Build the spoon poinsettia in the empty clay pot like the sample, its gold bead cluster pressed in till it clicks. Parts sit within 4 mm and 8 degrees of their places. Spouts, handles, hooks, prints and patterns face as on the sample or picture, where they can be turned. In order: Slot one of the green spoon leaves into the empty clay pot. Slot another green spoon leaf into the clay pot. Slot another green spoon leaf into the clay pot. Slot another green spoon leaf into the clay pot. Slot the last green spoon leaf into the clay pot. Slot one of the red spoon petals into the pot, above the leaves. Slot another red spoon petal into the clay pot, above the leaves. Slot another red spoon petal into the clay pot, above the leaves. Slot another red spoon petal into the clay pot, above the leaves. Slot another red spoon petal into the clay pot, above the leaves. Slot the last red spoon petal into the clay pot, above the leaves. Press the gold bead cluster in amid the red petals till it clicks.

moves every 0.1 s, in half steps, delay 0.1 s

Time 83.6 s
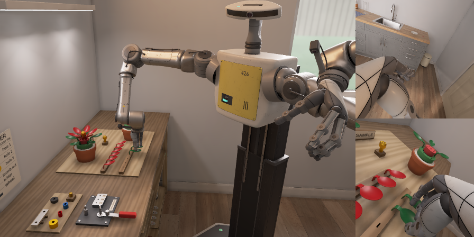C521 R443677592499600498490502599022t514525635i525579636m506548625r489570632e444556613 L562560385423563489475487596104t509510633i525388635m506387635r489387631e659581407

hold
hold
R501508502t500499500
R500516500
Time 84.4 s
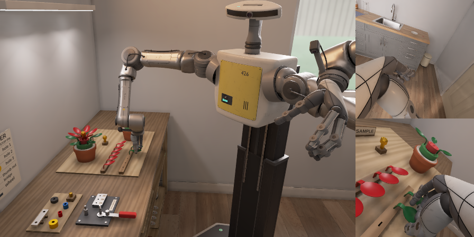C521 R443681592499600498490502599023t514525635i525579636m506548625r489570632e443559611 L562560385423563489475487596104t509510633i525388635m506387635r489387631e659581407

R503506501
hold
hold
Rt501504500i500497500r499498500
Rt500503500i500498500
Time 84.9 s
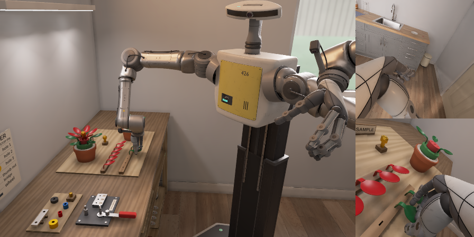C521 R443683592499600498490502599023t514525635i525579636m506548625r489570632e443560611 L562560385423563489475487596104t509510633i525388635m506387635r489387631e659581407

Rt500503500i500498500
Rt500503500i500498500r500498500
Rt501503500
Rt501503500i500497500r500498500
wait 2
Rr501498500
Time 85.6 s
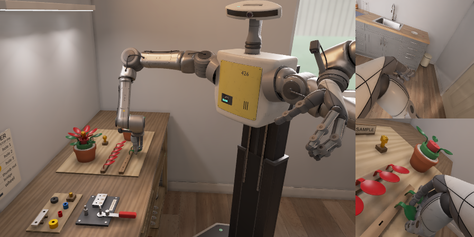C521 R443683592499600498490502599017t515529635i526575636m506548625r488567632e443560611 L562560385423563489475487596104t509510633i525388635m506387635r489387631e659581407

Rt501503500
hold
Rr500498500
R501498502
R501488502
R501476502
R501468502
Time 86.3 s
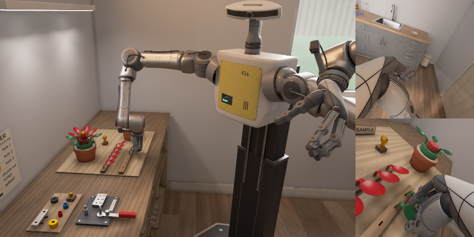C521 R443682592499600498490502599017t515528635i526575636m506548625r489566632e443560611 L562560385423563489475487596104t509510633i525388635m506387635r489387631e659581407

R501464502
R501456502500504500500
R500450504500512500500
R499450507499522498500e512466519
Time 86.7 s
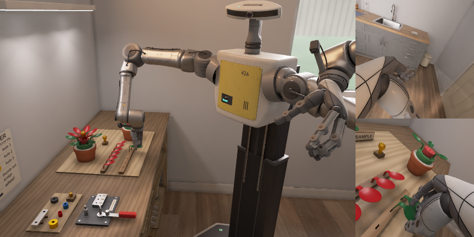C521 R443674592499600498491502600017t515528635i526575636m506548625r489566632e445554615 L562560385423563489475487596104t509510633i525388635m506387635r489387631e659581407

R496456512501530497500
R493460514499536498500
R490462519499538498500
R490466523499538498500
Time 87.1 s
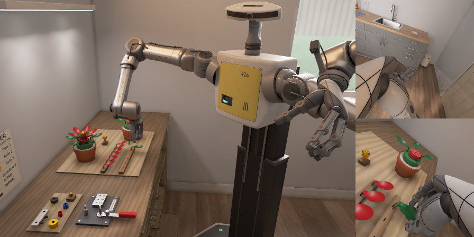C521 R443665593500600498508502600017t515528635i526575636m506548625r489566632e448548620 L562560385423563489475487596104t509510633i525388635m506387635r489387631e659581407

R489468526499538498500
R488470529500538500500
R486474529500540500500
R485476532499538498500
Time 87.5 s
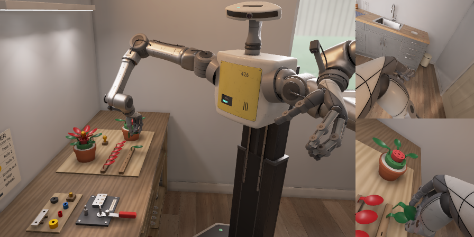C521 R440657599500600497540502592017t515528635i526575636m506548625r489566632e452544627 L562560386423563489475487596104t509510633i525388635m506387635r489387631e659581407

R484478535497538499500
R484482535498538501500
R485484536500538500500
R485486536499538498500
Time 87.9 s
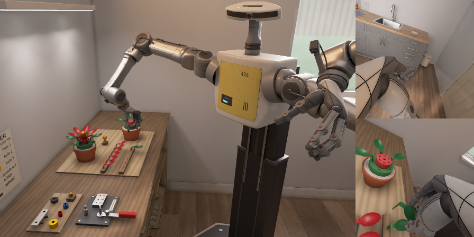C521 R437653605500600496562503579017t515528635i526575636m506548625r489566632e457543633 L562560386423563489475487596104t509510633i525388635m506387635r489387631e659581407

R483486537497538499500
R483488537498538501500
R483490537500538500500
R483490537500538500500
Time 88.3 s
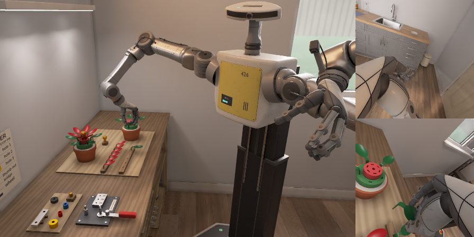C521 R433650613500600496581503558017t515528635i526575636m506548625r489566632e460542638 L562560386423563489475487596104t509510633i525388635m506387635r489387631e659581407

R483492537498538501500
R483494537498538501500
R484494539498538501500
R484494539499538503500
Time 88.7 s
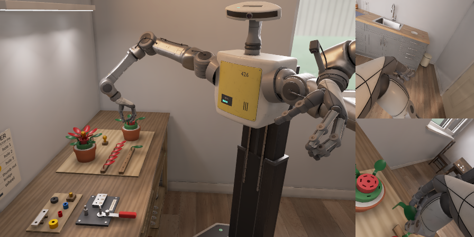C521 R429649621499600495595503532017t515528635i526575636m506548625r489566632e462543640 L562560386423563489475487596104t509510633i525388635m506387635r489387631e659581407

R484496539499538503500
R483498537498538501500e500502500
R485498536498536501500
R483498533501532502500
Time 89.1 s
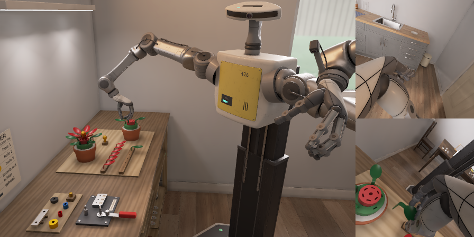C521 R424648630497600495600503500017t515528635i526575636m506548625r489566632e463544642 L562560386423563489475487596104t509510633i525388635m506387635r489387631e659581407

R488498533501526502500
R488498529498518501500
R491496525498510501500
R495498515
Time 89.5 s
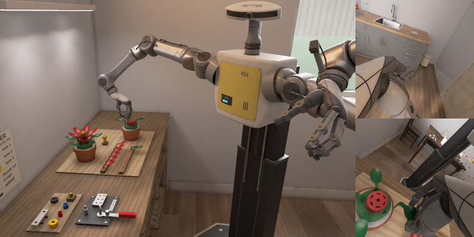C521 R421648637496600495598503481017t515528635i526575636m506548625r489566632e463546642 L562560386423563489475487596104t509510633i525388635m506387635r489387631e659581407

hold
hold
hold
hold
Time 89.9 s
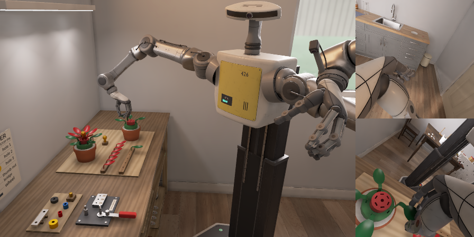C521 R420648639495600495598503479017t515528635i526575636m506548625r489566632e463546642 L562560386423563489475487596104t509510633i525388635m506387635r489387631e659581407

hold
hold
R504498498
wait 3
R504510500503500501500
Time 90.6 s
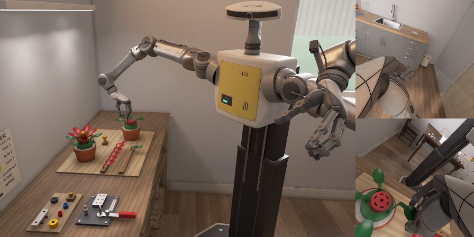C521 R420648638495600495598504479017t515528635i526575636m506548625r489566632e463546642 L562560386423563489475487596104t509510633i525388635m506387635r489387631e659581407

R504522498503500503500
R504528498502500504500
R504526498502500504500
R504522500
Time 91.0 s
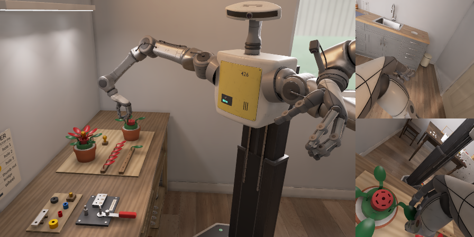C521 R420652638494600497598505479017t515528635i526575636m506548625r489566632e462548642 L562560386423563489475487596104t509510633i525388635m506387635r489387631e659581407

R504518500
R503514501
R502510499
R502506499
